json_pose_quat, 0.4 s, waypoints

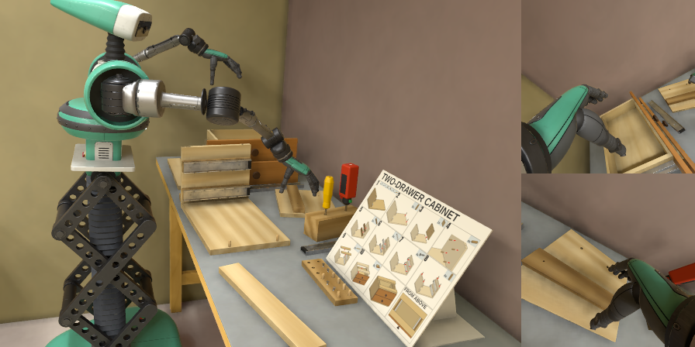R 635 -113 69, 0 1 -100, 97 -24 0, 96, tips 15 -12 123, 21 105 124, 4 106 125, -12 103 123, -28 100 105. L 453 299 414, 25 -18 -95, -97 0 -26, 96, tips 15 12 123, 21 -106 124, 4 -106 125, -13 -107 122, -28 -104 102. Base. Camera -10 -1664 646, 29 91 -30, 96 -29 5
{"right": {"position": [0.635, -0.113, 0.069], "rotation": [0.002, -0.787, -0.617, -0.004], "gripper": 0.096, "thumb": [0.015, -0.012, 0.123], "index": [0.021, 0.105, 0.124], "middle": [0.004, 0.106, 0.125], "ring": [-0.012, 0.103, 0.123], "little": [-0.028, 0.100, 0.105]}, "left": {"position": [0.453, 0.299, 0.414], "rotation": [0.030, -0.690, 0.707, -0.154], "gripper": 0.096, "thumb": [0.015, 0.012, 0.123], "index": [0.021, -0.106, 0.124], "middle": [0.004, -0.106, 0.125], "ring": [-0.013, -0.107, 0.122], "little": [-0.028, -0.104, 0.102]}, "base": [0.000, 0.000, 0.000]}

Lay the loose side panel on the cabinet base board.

{"right": {"position": [0.639, -0.090, 0.073], "gripper": 0.073, "thumb": [0.015, 0.006, 0.125], "index": [0.021, 0.091, 0.126], "middle": [0.004, 0.093, 0.125], "ring": [-0.012, 0.093, 0.122], "little": [-0.028, 0.090, 0.109]}}
